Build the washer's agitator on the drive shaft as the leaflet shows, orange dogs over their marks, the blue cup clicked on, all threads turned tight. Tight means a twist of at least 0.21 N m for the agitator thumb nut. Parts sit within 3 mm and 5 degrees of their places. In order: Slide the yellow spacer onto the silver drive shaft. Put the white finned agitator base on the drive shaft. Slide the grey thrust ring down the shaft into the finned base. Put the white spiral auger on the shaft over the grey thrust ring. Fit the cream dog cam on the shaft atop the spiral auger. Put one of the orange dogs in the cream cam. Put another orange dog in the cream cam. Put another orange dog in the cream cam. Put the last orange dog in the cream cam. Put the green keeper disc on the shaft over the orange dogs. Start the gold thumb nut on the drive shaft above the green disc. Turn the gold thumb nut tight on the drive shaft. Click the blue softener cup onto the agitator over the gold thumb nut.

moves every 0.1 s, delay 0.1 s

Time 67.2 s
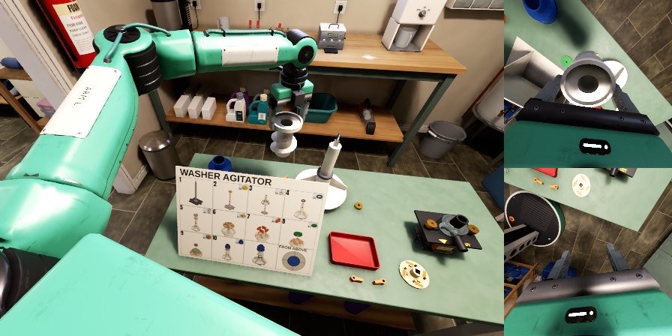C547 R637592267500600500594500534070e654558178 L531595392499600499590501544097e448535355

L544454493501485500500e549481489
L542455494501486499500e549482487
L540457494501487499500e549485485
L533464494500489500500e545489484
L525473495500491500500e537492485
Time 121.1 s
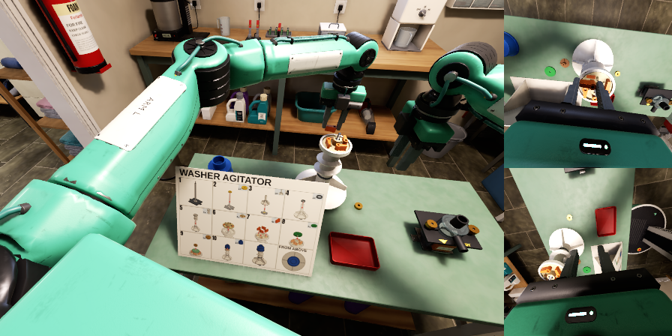C547 R588591341500600500487500401037e640555267 L563600389499600500599501484032e478543350

L502499498
hold
hold
hold
hold
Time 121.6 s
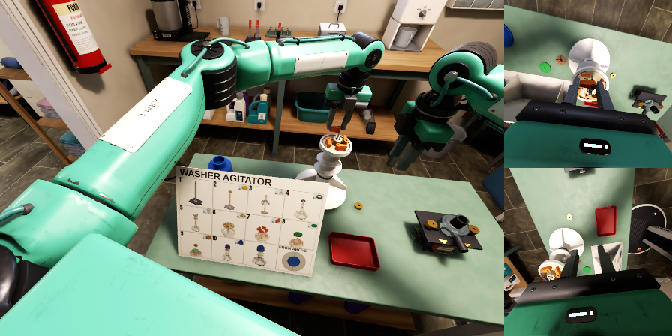C547 R588591341500600500487500401037e640555267 L564600389500600500599500487032e479543350

L498501499
L498503499
L498505500
L499505500
L499505499
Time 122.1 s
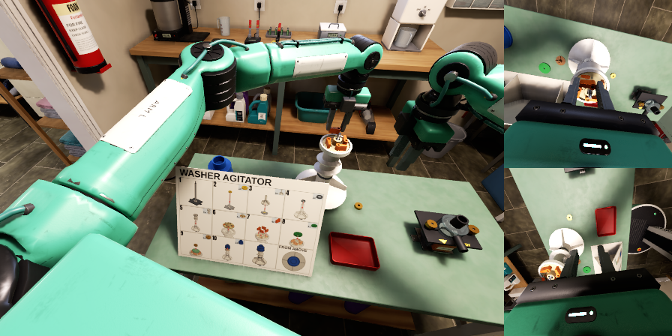C547 R588591341500600500487500401037e640555267 L564602389500600500599500487032e479544350

L499505498
L498504499
L498503499
L498503499
L499504499
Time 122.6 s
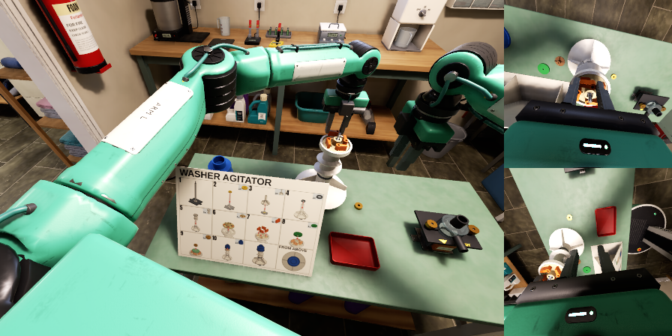C547 R588591341500600500487500401037e640555267 L564605389500600500599500487032e478546351

L499504499
L499504499
L499503499
L498503499
L498502499
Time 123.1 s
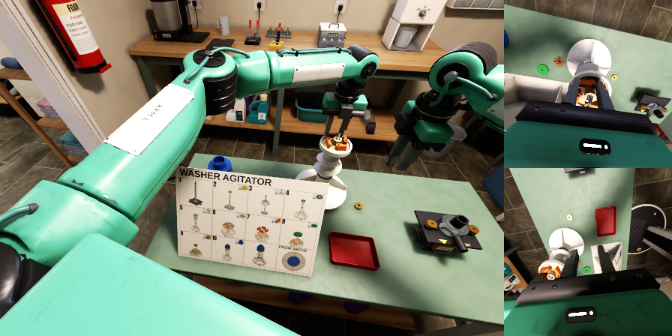C547 R588591341500600500487500401037e640555267 L564607389500600500599500487032e478547351

hold
hold
L499500499500500500505
hold
L499500499
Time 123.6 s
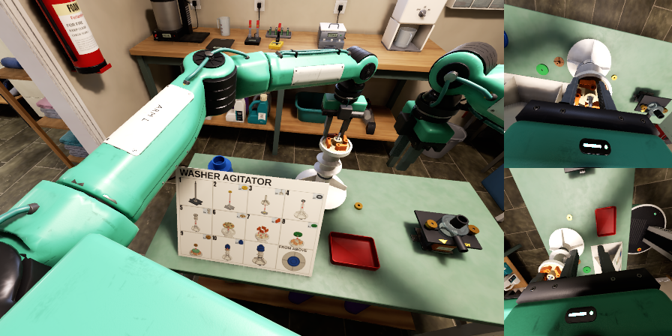C547 R588591341500600500487500401037e640555267 L564608389500600500599500487037e478547351

hold
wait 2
L499495499e506496498
L499483499
L499471499
L498469499
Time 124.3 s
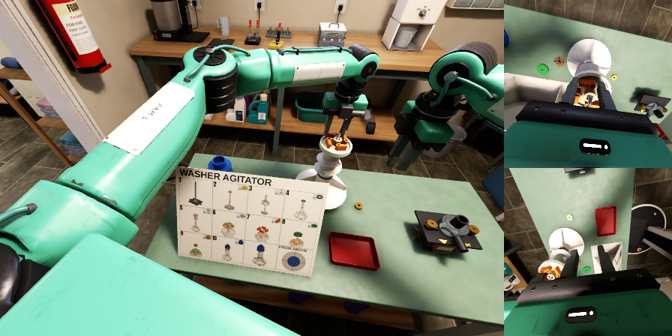C547 R588591341500600500487500401037e640555267 L564604389500600500599500487037e478543350

L498476499
L499487500
hold
hold
L498499499
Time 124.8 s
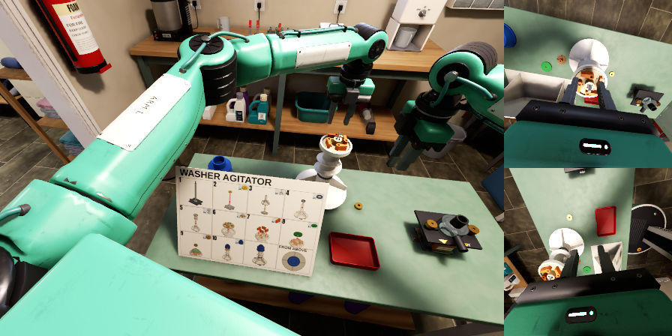C547 R588591341500600500487500401037e640555267 L564596389500600500599500487037e479541350

hold
hold
L498499499
L497499499
hold
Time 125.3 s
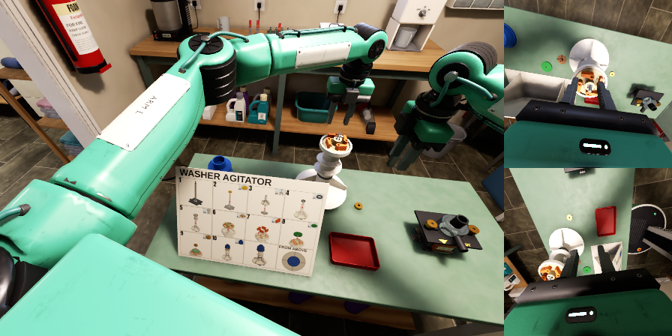C547 R588591341500600500487500401037e640555267 L564595389500600500599500487037e478541350

hold
hold
R495499490 L486500493500495500539
R491499480 L471502487500489500500
R487499470 L455506483500483500500e452495513
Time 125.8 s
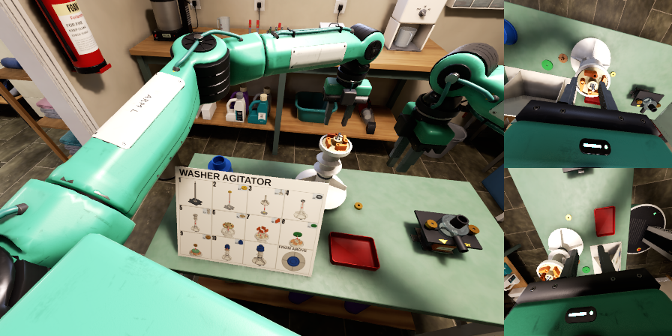C547 R586592338500600500487500401037e641556265 L558596386500600500600500494063e470540352

R484498464 L447512480500480500500e445495511
R484499463e509490485 L450518481500480500500
R486499466e509486485 L458523483500481500500
R490499474e506493490 L468523487499484500500
R493499481e503500495 L473525489499486501500
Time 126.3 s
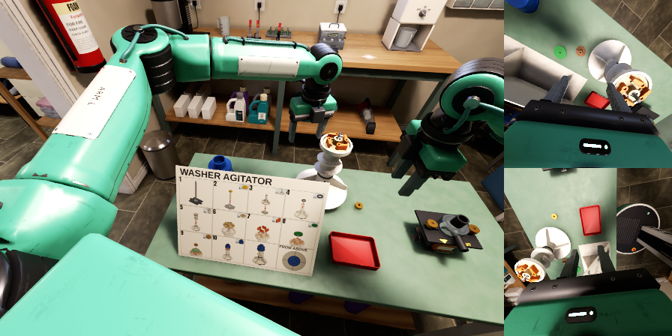C547 R580592321500600501487501401037e646553258 L536606378501600501596499528076e446540356

R496500490e501500498 L473534489499484501500
L469543488500481500500
L467550487500479500500
L469553487500478500500
L472557488500477500500
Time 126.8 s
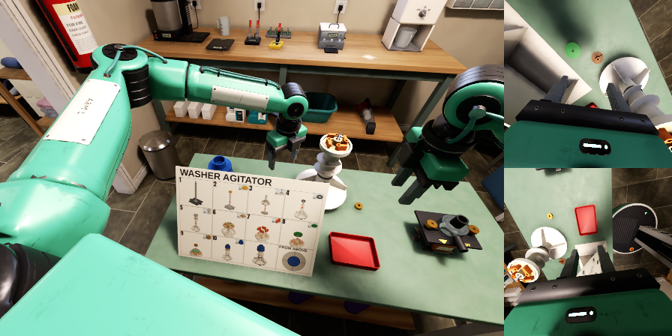C547 R579591318500600500487500401037e647552257 L520633371500600500578500563076e433550357

L475557490500477500500e487527500
L478554490500478500500e492525499
L481549491500481500500e492524498
L485539493500485500500e497520499
L489526496500490500500e498514499
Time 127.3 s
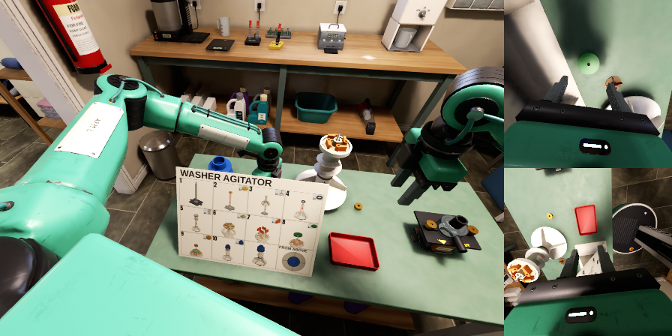C547 R579592319500600500487500401037e647552257 L510658368500600500554500584076e427563356

L494513497500495500500
hold
hold
L500499499
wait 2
L501499499
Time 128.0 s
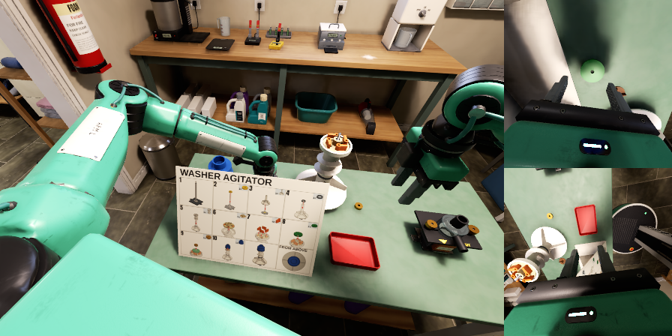C547 R579592319500600500487500401037e646552257 L509661367500600500550500587076e426564356

hold
L501500500
hold
L500499499
hold
L498503501
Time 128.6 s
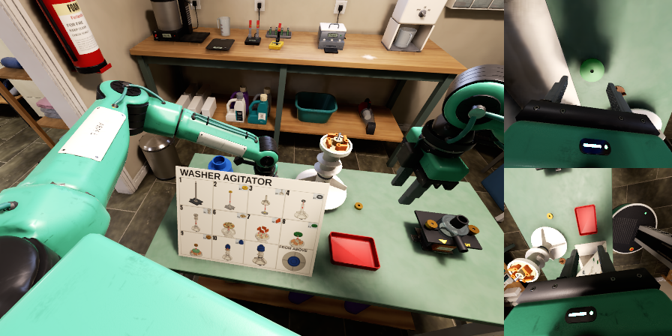C547 R579592319500600500487500401037e646552257 L509661367500600500550500586076e427564356

L497511505
L496519507
L497522506
L498521503
L499517500
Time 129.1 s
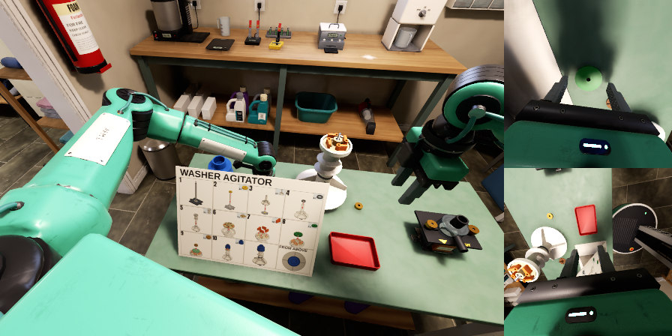C547 R579592319500600500487500401037e646552257 L508670370500600500550500587076e428570355

L499511499
L500504499
hold
hold
hold
L499499499500499500477
